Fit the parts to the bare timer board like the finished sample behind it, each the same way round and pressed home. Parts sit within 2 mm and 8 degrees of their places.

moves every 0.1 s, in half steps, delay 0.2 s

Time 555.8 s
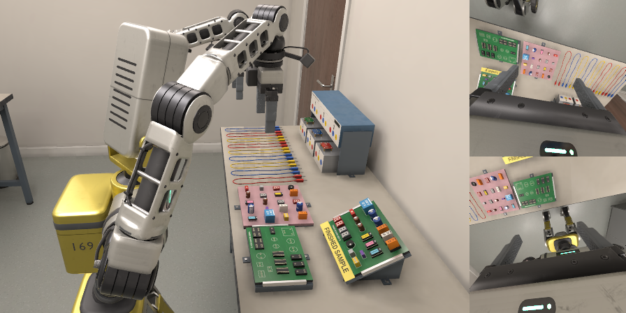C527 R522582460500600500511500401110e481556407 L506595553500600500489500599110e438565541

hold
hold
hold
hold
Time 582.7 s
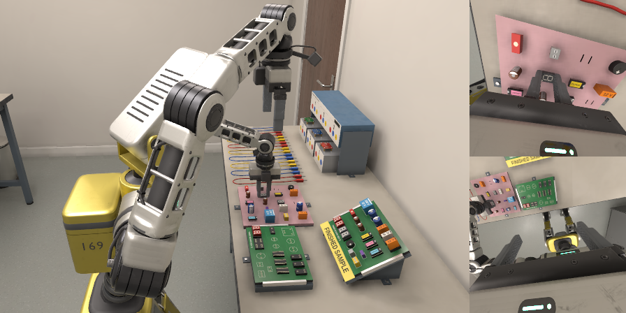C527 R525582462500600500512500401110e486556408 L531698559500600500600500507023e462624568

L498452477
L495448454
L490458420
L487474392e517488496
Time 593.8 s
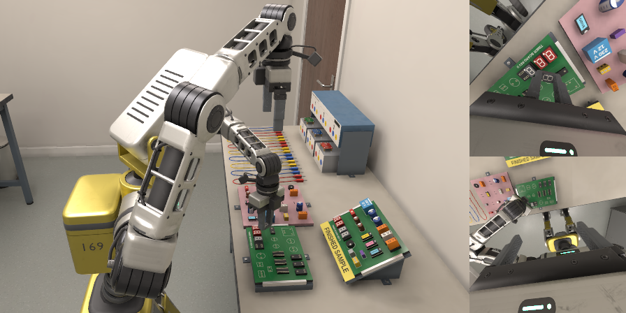C527 R525582462500600500512500401110e486557408 L527685495500600500580500561023e490620557

L484514457499560502500
L489516472499538502500
L495518485500520500500
L497516495500508500500
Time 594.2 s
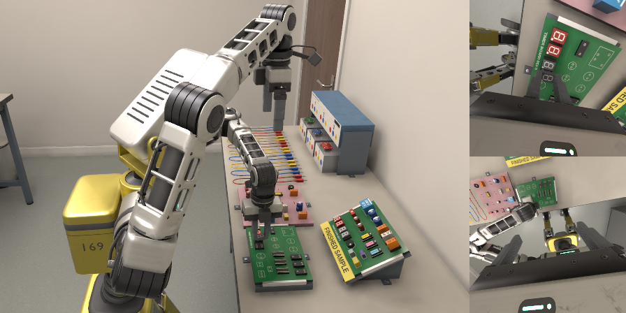C527 R525582462500600500512500401110e486557408 L523687484500600500599500513023e498619551

L498510499
hold
L502502501
hold
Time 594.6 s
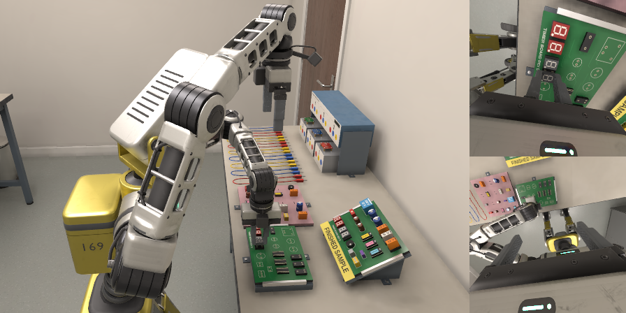C527 R525582462500600500512500401110e486557408 L523690483500600500600500507023e499621550

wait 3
L500502500
hold
L500502500
L500502500
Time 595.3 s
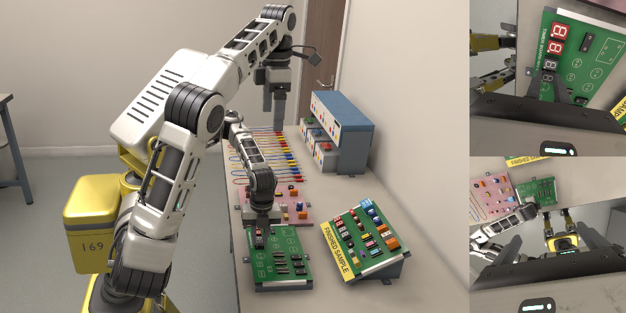C527 R525582462500600500512500401110e486557408 L523690483500600500600500508023e499621550

L500504500
hold
L500504500
L500512500
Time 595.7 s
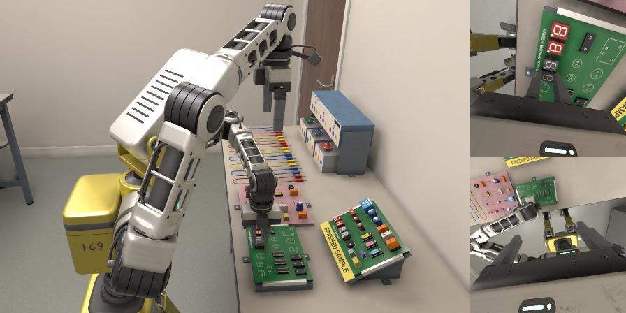C527 R525582462500600500512500401110e486557408 L523691483500600500600500508023e499621550

L500520500
L500524500
L500528500500500500500
L500528500
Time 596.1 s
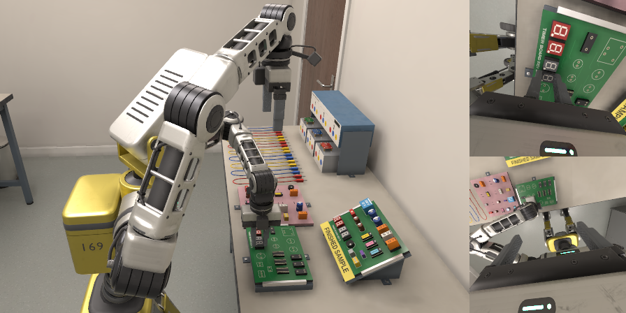C527 R524582461500600500512500401110e486557408 L523692483500600500600500508023e499622549

L500532500
hold
L500530500
L500522500
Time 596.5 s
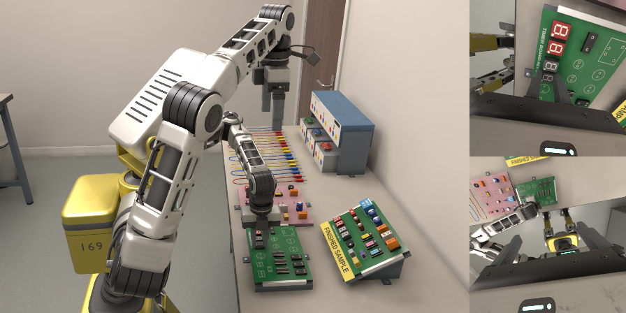C527 R524582461500600500512500401110e486557408 L523692483501600500600499508023e500622549

L500512500
L500504500
L500500500
L500498500
hold
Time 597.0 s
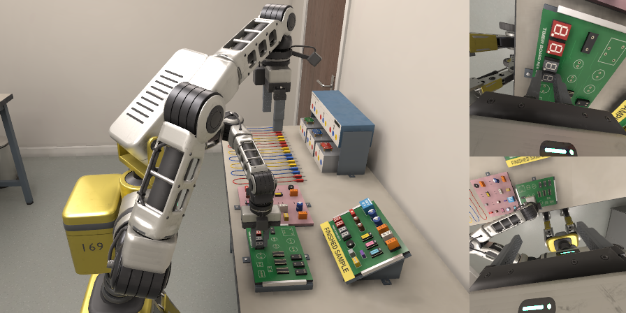C527 R525582461500600500512500401110e486557408 L523692483500600500600499508023e499623549

hold
L500498500500500500510
L500498500500500500507
hold
hold
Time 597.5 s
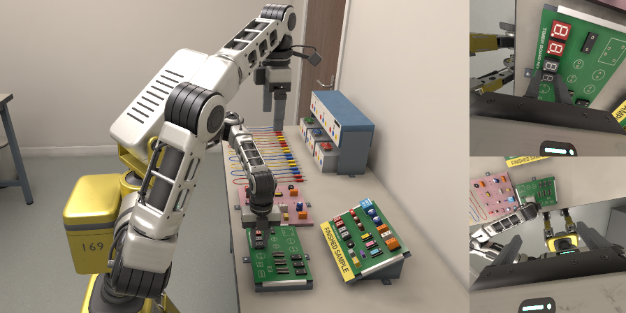C527 R525582462500600500512500401110e486557408 L523692483500600500600500508033e499623549

L500492503500496500500
L499478507500490500500
L498472517500476500500e483482517
L498476533500454500500e472482523
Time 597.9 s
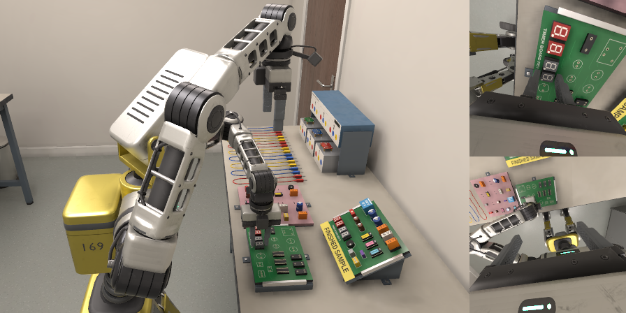C527 R525582462500600500512500401110e486557408 L523691483500600500600500510030e499622550

L497486547500434500500
L494494556499420502500
L495496561500414500500
L495500561500412500500
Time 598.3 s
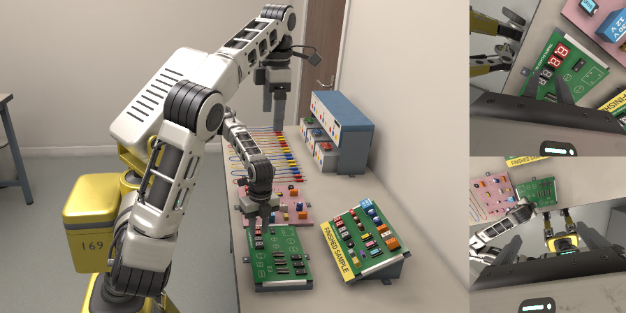C527 R525582462500600500512500401110e486556408 L522686491500600500589500546030e493619555

L495500561500412500503
L495500561500412500500e448498524
L495500561500412500500
L496500560500412500500
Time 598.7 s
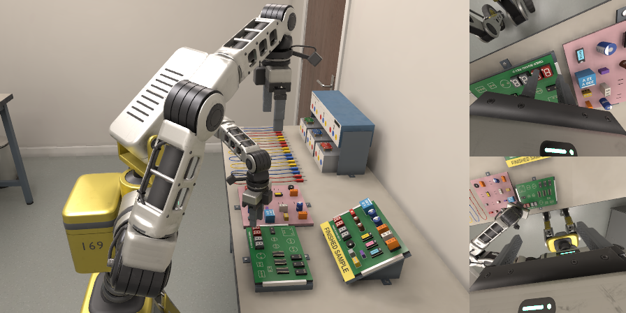C527 R525582462500600500512500401110e486556408 L521686504500600500542500591033e481621562

L498502561500412500503
L496502563500412500500
L495500561500412500500
L495500561500412500500
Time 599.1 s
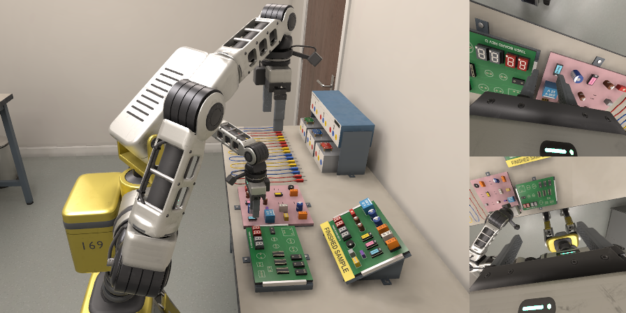C527 R525582462500600500512500401110e486556408 L520686517501600500478500598036e470621567

L496500560500414500504
L496500560500414500500
L496502560500412500500
L496506560500412500500
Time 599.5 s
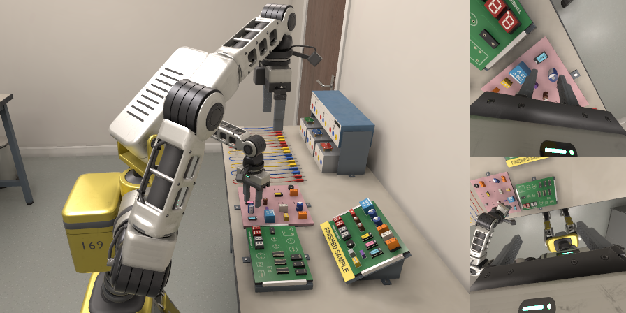C527 R525582462500600500512500401110e486556408 L519686531500600500423500564040e460622569

L494512553500422500500
L496518544500438500500
L498522530500456500500
L498524517500476500500
